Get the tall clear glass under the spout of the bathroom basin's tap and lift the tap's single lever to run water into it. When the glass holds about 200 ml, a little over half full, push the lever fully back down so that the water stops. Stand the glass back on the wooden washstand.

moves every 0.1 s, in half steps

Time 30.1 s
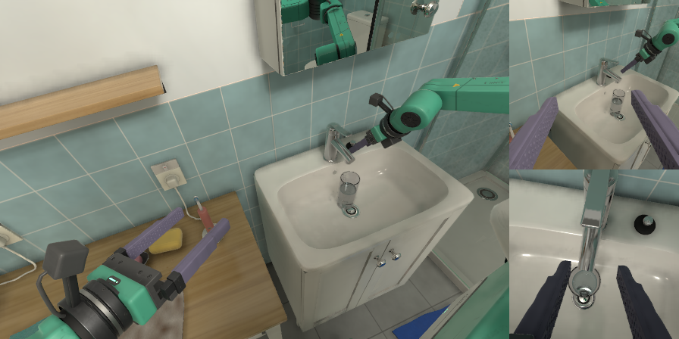C545 R565635398475583550591501542050e629565318 L470577304546527585589482458080e460615209

R512520466507486505530e530664424
R534542455511482508500e519628406
R536556458515476509500
R526568470519474509500
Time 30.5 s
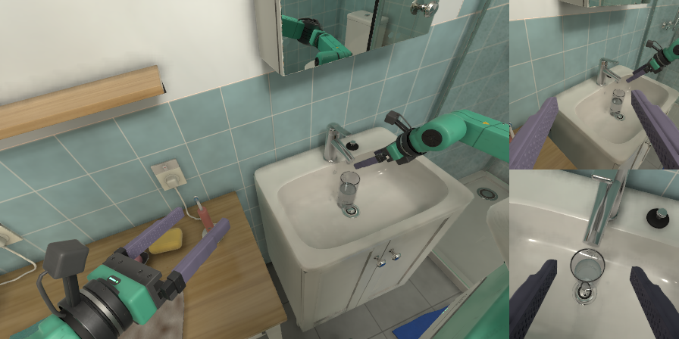C545 R570643389463577552583502556080e634593300 L470577304546527585589482458080e460615210

R513578484518472511500
R507588495516470511500
R502586502515474509500
R493574503513480506500
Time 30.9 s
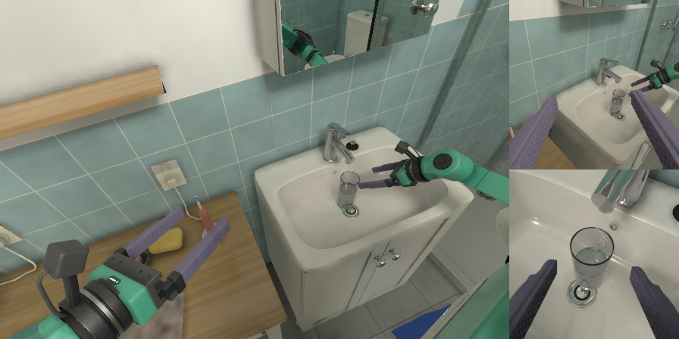C545 R572662388446567551569501572080e628606291 L470577304546527585589482458080e460615210

R489554504509486504500
R487532506506492501500
R489514504
R496504501
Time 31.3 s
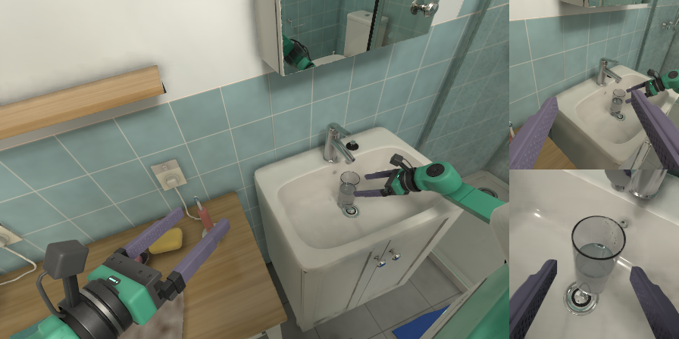C545 R569671389441563550564499577080e621613292 L470577304546527585589482458080e460615209

hold
R502498498
hold
R500500500
